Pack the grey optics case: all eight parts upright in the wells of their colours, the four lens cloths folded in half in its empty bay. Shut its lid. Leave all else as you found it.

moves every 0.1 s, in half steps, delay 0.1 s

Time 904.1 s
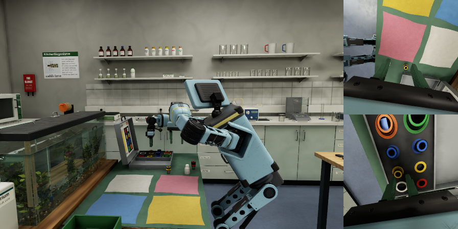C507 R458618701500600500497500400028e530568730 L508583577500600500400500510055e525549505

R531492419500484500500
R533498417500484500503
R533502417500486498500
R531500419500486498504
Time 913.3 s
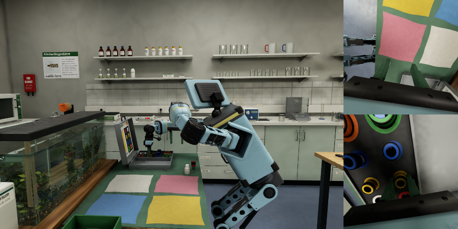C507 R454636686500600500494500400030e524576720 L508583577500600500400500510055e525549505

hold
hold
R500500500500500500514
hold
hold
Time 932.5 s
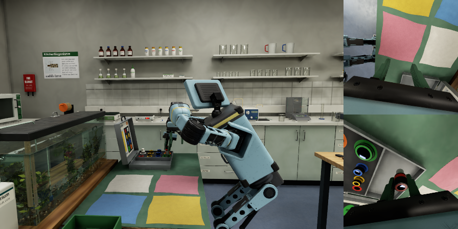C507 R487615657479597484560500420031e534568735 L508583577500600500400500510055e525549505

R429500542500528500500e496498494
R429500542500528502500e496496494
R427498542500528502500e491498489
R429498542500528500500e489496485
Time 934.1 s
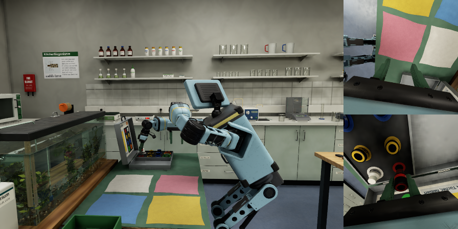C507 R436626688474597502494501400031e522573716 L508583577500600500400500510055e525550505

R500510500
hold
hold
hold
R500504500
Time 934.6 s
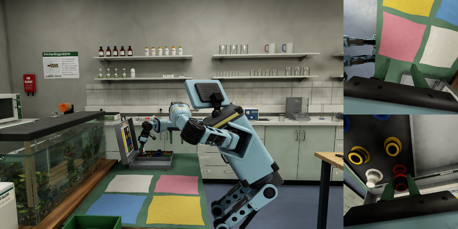C507 R436627688474597502494500400031e522574716 L508583577500600500400500510055e525550505

R500506502
R500508502
R500508500
R500512500
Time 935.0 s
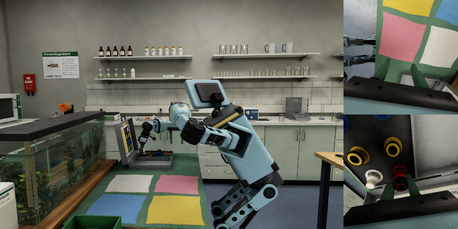C507 R436629688474597502494500400031e522574716 L508583577500600500400500510055e525550505

R500512500
R498514500
R498516500
R500518500
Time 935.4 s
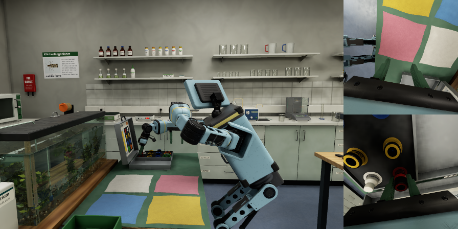C507 R436632688474597502494500400031e522576716 L508583577500600500400500510055e525550505

R500516500
R500512500
R500508500
R500504500
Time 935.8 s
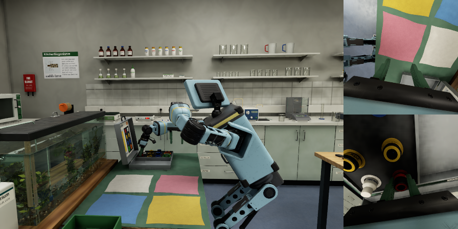C507 R436635688474597502494500400031e522578716 L508583577500600500400500510055e525550505

hold
hold
R500502500498500500513
Re500494502
hold
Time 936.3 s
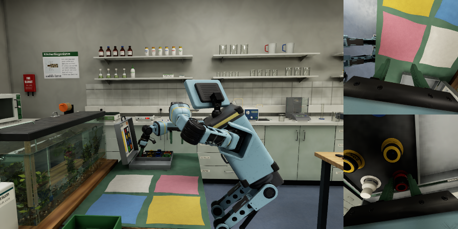C507 R436635688474597501494500400044e522577716 L508583577500600500400500510055e525550505

R500498500
hold
hold
R502494500 L500500498
R506482499 L499500492
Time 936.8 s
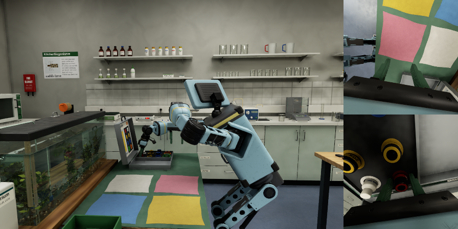C507 R436635688474597501494500400044e522577716 L508583577500600500400500510055e525550505

R510460499 L499500484
R518438498 L498500476
R527428488502496500500 L499504470
R538432471502488498500 L499508466
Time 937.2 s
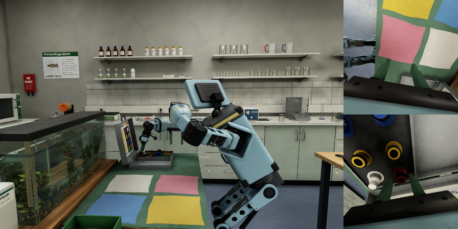C507 R440623687474596501495500400044e524571721 L507583572500600500400500510055e528551501

R546452454504480496500e509470513 L497512468
R551474441504472496500 L498518476
R553490435504468496503 L500520482
R551496433503468494500 L499520484
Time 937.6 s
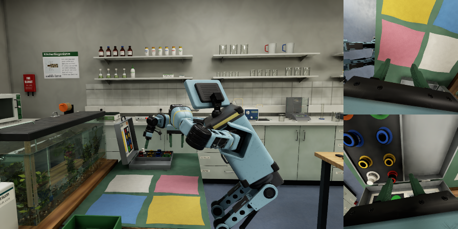C507 R451616675476597499515503401047e525567723 L507586567500600501400500510055e531555497

R551498433503468494500 L498520482
R550498432504468496500 L498520482
R552498431504470496500e493490485 L501520484
R551498433503470494500 L499520484500502500500
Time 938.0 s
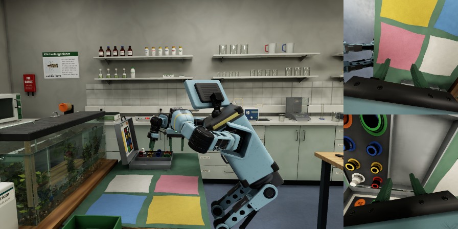C507 R462615660480598497538505408047e524566720 L507591563500600500400500510055e534557494

R551498435503468494500 L499520484
R551500435503468494500 L499520484
R551498433504468496500 L499520484
R551498433504468496500 L501520484
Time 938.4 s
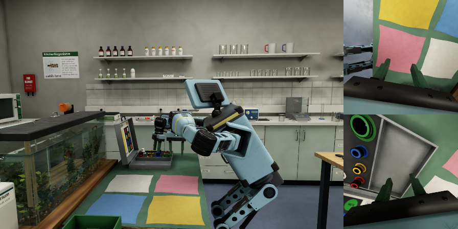C507 R474615646485599496559505420047e522566715 L507595559500600500401500511055e537560491

R551496433504470496503 L500520482500500500497
R551496433504470496500e487490461 L498518482
R551498435504468496500e486486455 L499518484
R551498435503468494500 L499520484
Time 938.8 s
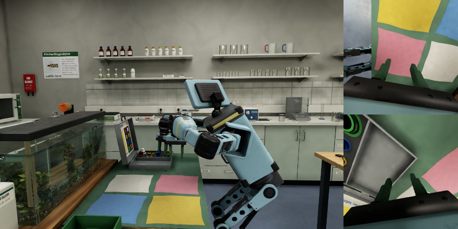C507 R485614631489599496577505436050e519564706 L507600556500600501401500511052e540563488

R551498435503468494500 L499520484
R551498435504470496500 L499520484
R551498435504470496500 L501520484
R551498435504468496500 L500520482
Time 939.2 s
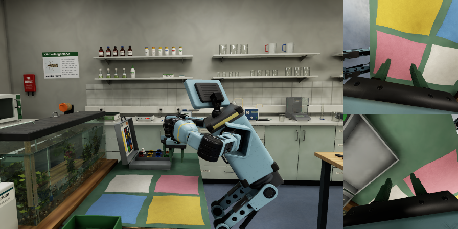C507 R496614617494600497590504456050e516564694 L507604552500600501401500511052e543565486

R551498433504468496500 L499520484500502500500
R551498433504468496500 L499520484
R547506434504470496500 L499530484
R543522434504474496500e500508432 L499548486
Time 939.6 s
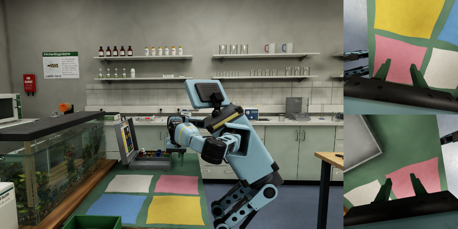C507 R507614602498600499598502479050e515564680 L506609548500600501401500512052e547567484

R531538443504480496500e503512442 L499560490e515512489
R515548459502490498500 L499564494
R504544476 L498554498
R501534488 L500540500
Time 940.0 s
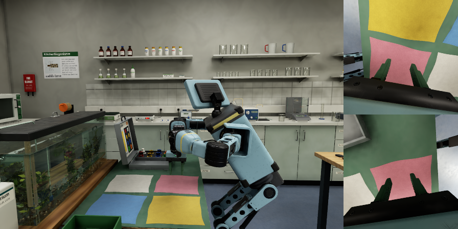C507 R512623593500600501599500489050e516568670 L506623547500600501401500512052e549571482

R499516492498500500500 L500520500
hold
hold
hold
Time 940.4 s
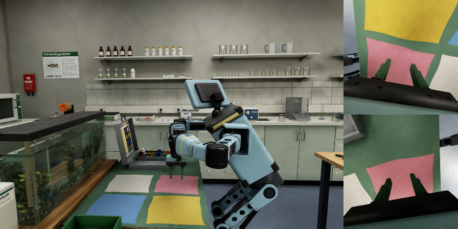C507 R512625592500600500599500489050e516569669 L506625547500600501401500512052e549571482

R498512500500498500500 L500510500
R496526500 L500524500500498500500
R496538500 L498540500
R498546498 L498548500
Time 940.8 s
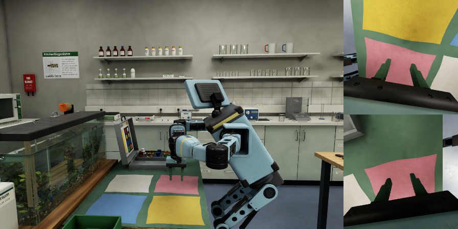C507 R511630592500600500599500490050e516572669 L506630547500600501401500511052e549573482

R500550498 L500548500
R500546500 L500544500
R500536500 L500538500
R500528500e502508498 L500530500
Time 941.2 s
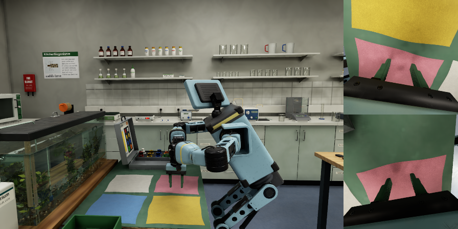C507 R511640592500600500599500490050e516578669 L506640547500600501401500511052e548576483

R500520500 L500520500
R500514500 L500514500
R500510500 L500510500
R500508500 L500508500
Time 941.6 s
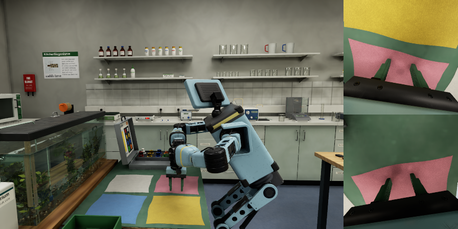C507 R511643592500600500599500490050e516579668 L506643547500600500401500511052e548576483

hold
hold
R500506500500500500497 L500506500500500500495
R500504500500500500492 L500504500500500502490
hold
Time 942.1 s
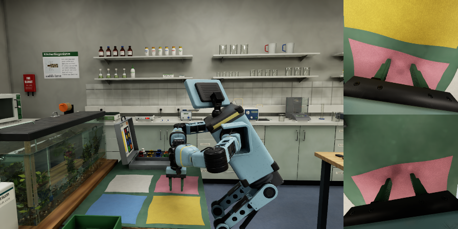C507 R511643592499600500599501490043e516579668 L506643547500600500401500511043e548577483

L498504500500500500497
hold
hold
R498504500500500500493 L498504500502500502496
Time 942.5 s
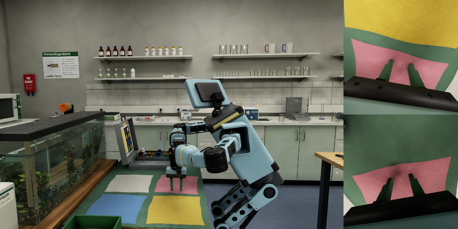C507 R511643592499600500599501490042e516579668 L506643547501600500401501511040e548577483

hold
hold
R498504500500500500494 L498504500500500500493
hold
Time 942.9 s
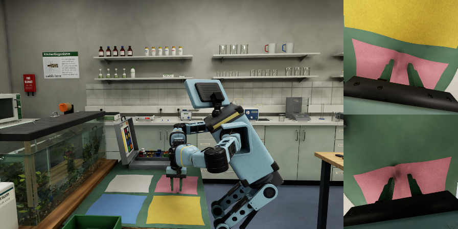C507 R511643592499600500599501490031e516579668 L507643547500600501401500511030e548577483

hold
R500504500500500500493 L498504500500500502494
hold
hold
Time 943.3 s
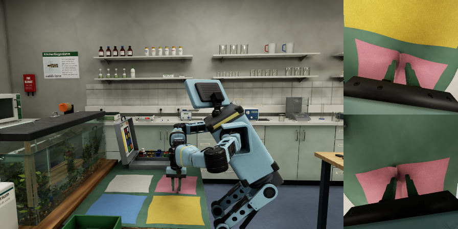C507 R511643592499600500599501490024e516579668 L506643547500600500401500511024e548577483

R498504500500500500494 L498504500500500500493
hold
hold
R498504502500500500493 L498504500500500500494
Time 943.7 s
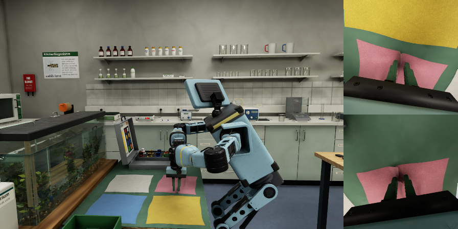C507 R511643592499600500599501490019e516579668 L506643547500600500401500511018e548577483

hold
hold
R500504500500500500496 L498504500500500502495
hold
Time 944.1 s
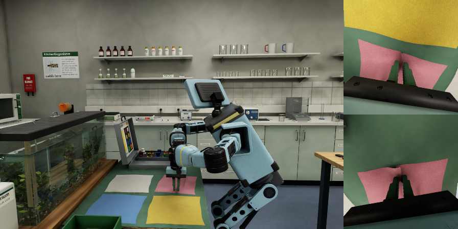C507 R511643592499600500599501490008e516579669 L506643547500600500401500511006e548577483

hold
L500504500500500500495
hold
hold
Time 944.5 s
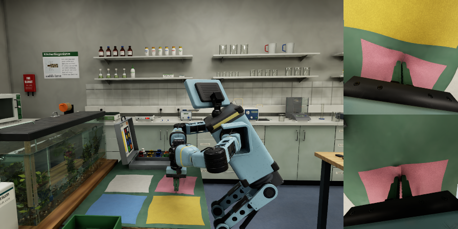C507 R511643592499600500599501490008e516579669 L506643547500600500401500511002e548577483

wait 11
R500504500500500498495
hold
hold
hold
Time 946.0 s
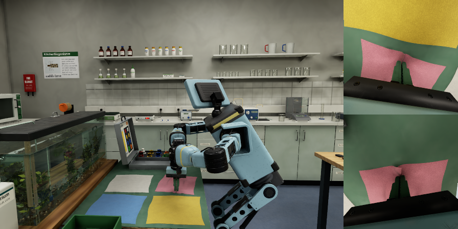C507 R511643592500600500599500490002e516579669 L506643547500600500401500511002e548577483

hold
hold
R500504502500500500510
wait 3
R498504500500500500511
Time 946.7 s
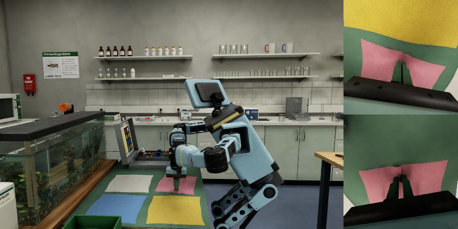C507 R511643592500600500600500490011e516579669 L506643547500600500401500511002e548577483

hold
hold
hold
R500504500500500500510
